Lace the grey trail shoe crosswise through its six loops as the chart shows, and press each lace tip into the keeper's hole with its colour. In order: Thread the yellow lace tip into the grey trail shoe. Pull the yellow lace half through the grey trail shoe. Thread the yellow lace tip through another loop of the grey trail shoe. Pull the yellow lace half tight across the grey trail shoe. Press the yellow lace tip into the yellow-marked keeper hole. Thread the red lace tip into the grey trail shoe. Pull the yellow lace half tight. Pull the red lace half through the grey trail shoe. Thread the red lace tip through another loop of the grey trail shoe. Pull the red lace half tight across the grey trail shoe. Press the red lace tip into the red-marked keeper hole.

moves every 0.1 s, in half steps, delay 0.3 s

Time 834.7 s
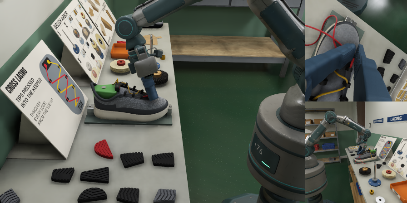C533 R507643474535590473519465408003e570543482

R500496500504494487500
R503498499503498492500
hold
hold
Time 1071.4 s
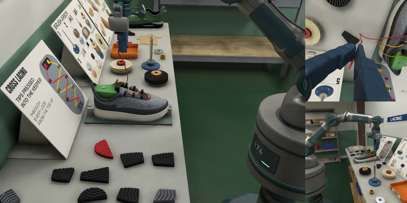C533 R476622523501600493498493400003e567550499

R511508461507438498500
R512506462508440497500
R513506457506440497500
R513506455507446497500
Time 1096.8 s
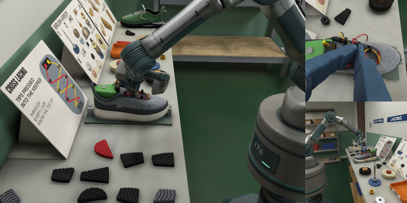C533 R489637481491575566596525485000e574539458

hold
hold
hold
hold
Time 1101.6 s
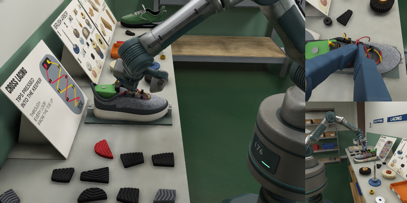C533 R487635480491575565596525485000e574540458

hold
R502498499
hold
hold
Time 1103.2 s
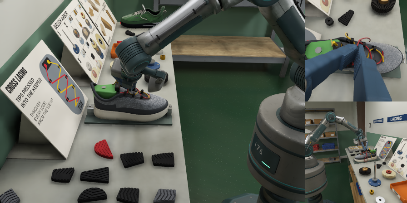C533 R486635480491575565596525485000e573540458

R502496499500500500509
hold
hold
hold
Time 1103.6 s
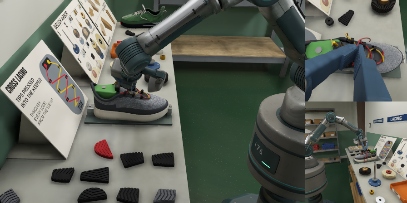C533 R486634480491575565596525485002e573540458

hold
hold
R503498501
hold
hold
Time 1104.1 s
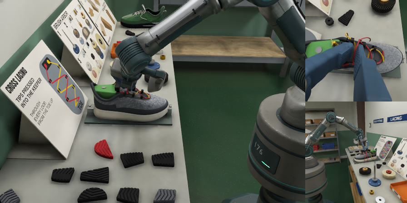C533 R486634480491575565596525485008e573540458

hold
hold
R507498502
R511498500
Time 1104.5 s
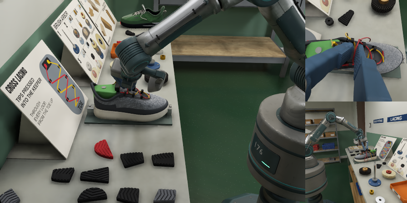C533 R486634480491575565596525485008e573540458

R511498500
R510500498
hold
R504498500
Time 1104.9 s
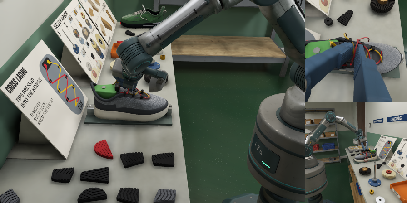C533 R487635480491575565596525485008e574540458

hold
hold
R502498499493500505500
R502498499485500510500
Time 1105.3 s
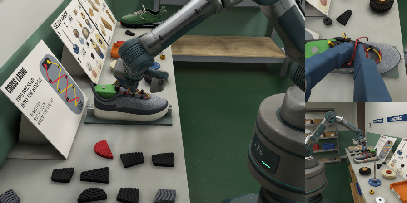C533 R488635480491575566596525485008e574539458

R504498500481502512500
R504500500481502512500
R502500499481500512500
R502498499482500509500
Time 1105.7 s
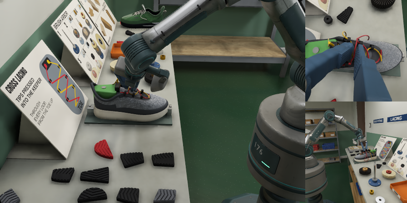C533 R488635480488579560595528483008e576538459

R502498499480502510500
R502500499480502510500
R502498499483498511500
R504498498483496512500
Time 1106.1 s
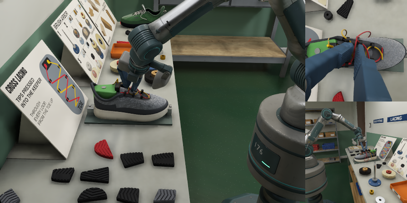C533 R488636480482585549592532478008e581533463

R502498499484494513500
R500498500485494515500
R501498497485494515500
R502498499484492513500
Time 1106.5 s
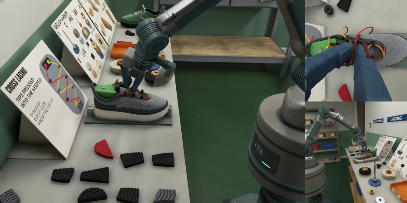C533 R488636480474589537589537474008e585530466

R502498499485492512500
R502500499486494514500
R499498498488494513500
R497498499489492512500
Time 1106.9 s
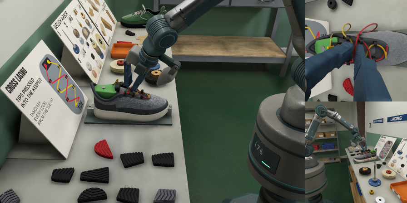C533 R487636480463589525587543475008e590527470

R495496497492494509500
R493494498496496508500
R491492497
R491494499501498504500
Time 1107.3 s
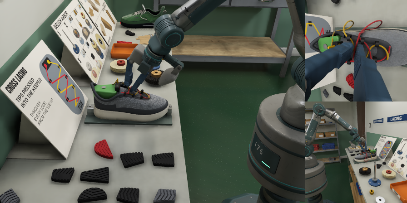C533 R487637480455588517584548475008e594525472

R491494498
R493494498
R496494499
hold
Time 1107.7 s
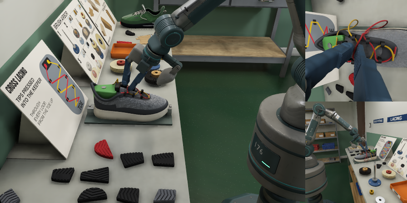C533 R484636479451586514583551476008e594525472

hold
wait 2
R506498498
R510500499
R512500499
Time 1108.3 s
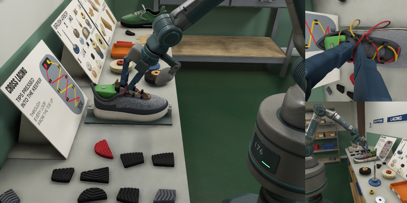C533 R483636479451586515582551476008e593525472

R512500499
R512500499
R513500500
R513500500
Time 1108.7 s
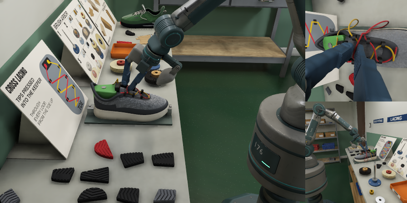C533 R484636479451586515582551476008e594525472

R512500499
hold
hold
hold
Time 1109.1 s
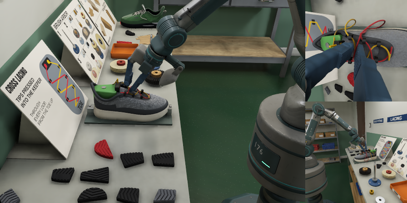C533 R486637479451586515582551476008e595524472

R504498501510504491500
R504498501520508484500
R502498499526510482500
R503496501527510481500
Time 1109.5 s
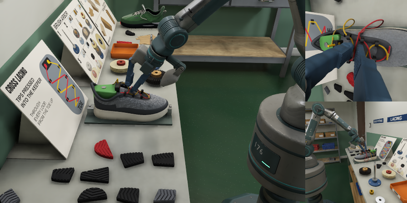C533 R487637479451586515582551476008e595524472

R503494503527512480500
R503494503526512482500
R503494503526510484500
R504496500527512483500
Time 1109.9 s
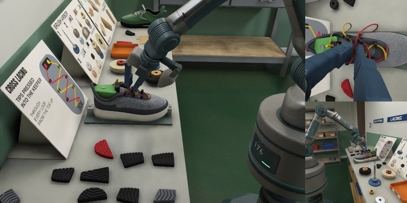C533 R488637480464588532587544479008e590527468

R504496498528514484500
R504494498528514484500
R504494500526512485500
R504494500525512488500
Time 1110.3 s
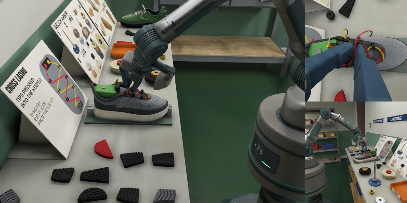C533 R488636480479583551591536479008e582533463

R504496500516508492500
hold
R503496501502500499500
hold
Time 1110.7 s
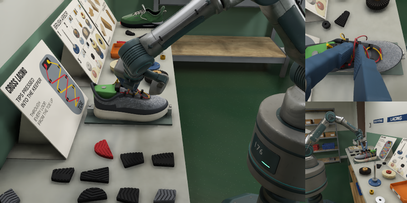C533 R488635480493573568592530476008e573541457

hold
hold
hold
hold
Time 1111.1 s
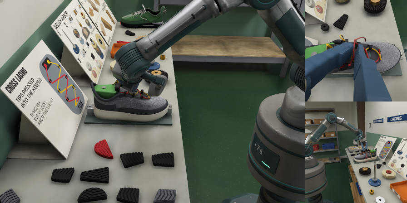C533 R488635480495571570593529476008e572542456

R503498505
R502498508
hold
hold
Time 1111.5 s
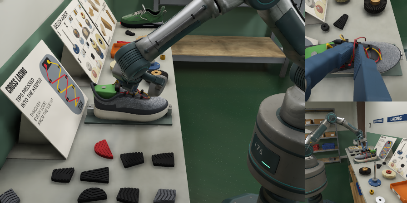C533 R488635480495571570593529476008e572542456

R503498501
hold
R503498501500500500492
hold
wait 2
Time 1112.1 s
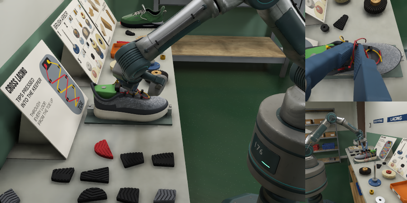C533 R488635481495571570593529476008e572542457

hold
hold
R505494497500514500500
R508490493499530498500
R506492491498534497500
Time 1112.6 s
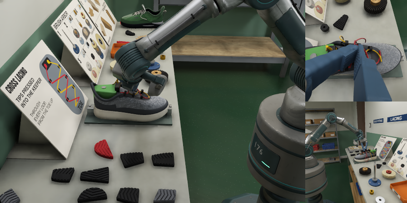C533 R488635481495571570593529476000e572542457

R507492493497534495500
R509494493493534495500
R508496493492534497500
R509496494490534496500
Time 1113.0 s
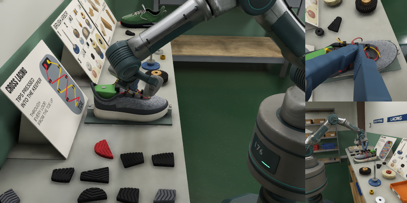C533 R489634480508572569588528461000e567546456

R508496494490534493500
R508498494490532494500
R506498492490532497500
R507496493486532500500
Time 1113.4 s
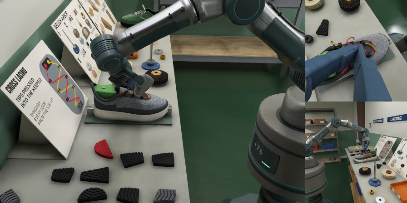C533 R490633478527575560576522438000e561553458

R508498491483530501500
R508500491482530503500
R506500489482530504500
R505498489482530505500
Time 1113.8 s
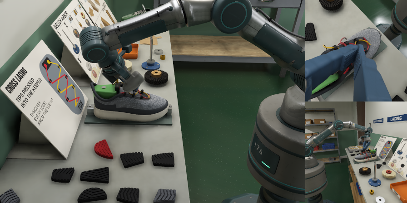C533 R491633476542579545559513420000e556560462

R505498489481528505500
R506498490480528507500
R505500491480528508500
R505502491479528508500
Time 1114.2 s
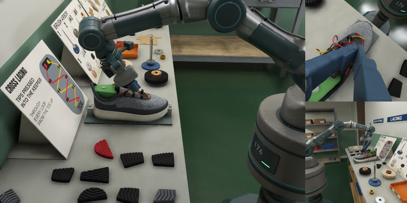C533 R492634474548585524540503408000e554561467

R503504490479528509500
R504502491480528507500
R504500491482526509500
R503500494489516506500
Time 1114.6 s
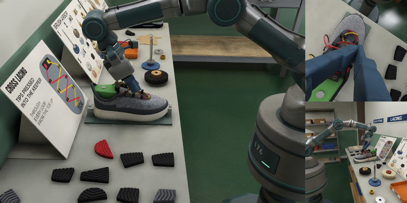C533 R492634472546589501520490402000e556558473

hold
R502498496
hold
hold
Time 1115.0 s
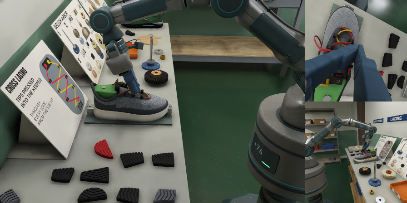C533 R492635471540590482503479402000e559554478

hold
hold
hold
hold
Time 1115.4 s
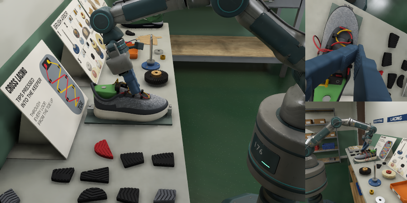C533 R492635471540590482503479402000e559554478

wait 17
R502500498496500502500
R502504498494500503500
R500506500494500503500
R500504500492498503500
R500504500488496502500
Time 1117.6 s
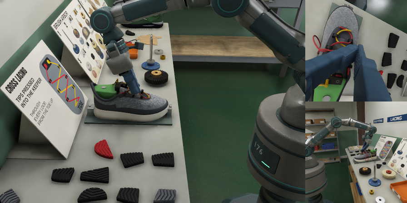C533 R492635471540590481503478403000e559554478

R498502500486496502500
R496502499487496504500
R496502497489498506500
R498498498493500505500
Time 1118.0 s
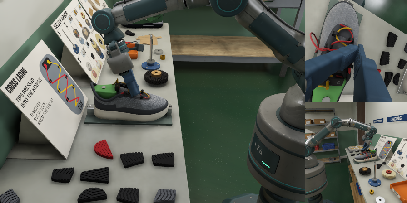C533 R492637471538589475505471404000e559554480

hold
hold
hold
R504498499
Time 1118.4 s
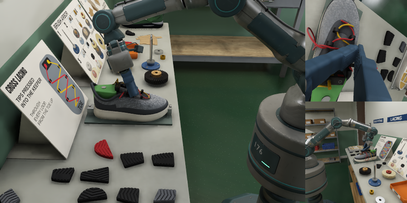C533 R491638471536588469508464407000e559555482

hold
hold
hold
hold
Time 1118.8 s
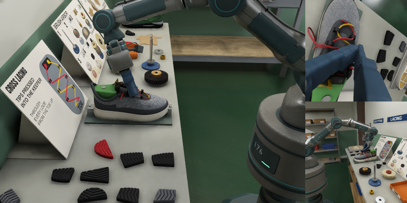C533 R490638471536588468508464407000e559555482

hold
R502498498500500500514
R502498498500500500509
hold
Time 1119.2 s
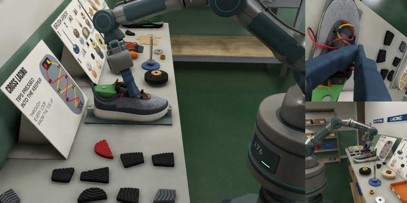C533 R491638471536588468508464407000e559555482

hold
hold
hold
hold
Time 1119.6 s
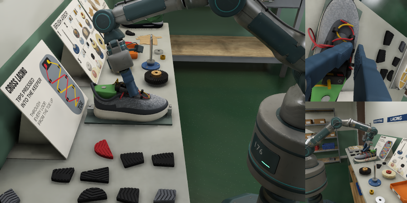C533 R491637471536588468508464407008e559555482

hold
R507492497
R509486496
R511482494503500505500
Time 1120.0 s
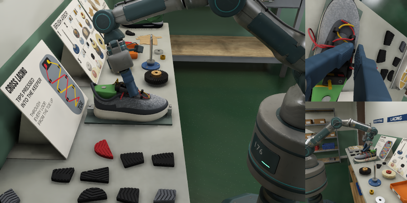C533 R491638471536588468508463407007e559555482

R509484494508502510500
R507484493516504522500
R507486493523506531500
R507484493526508537500
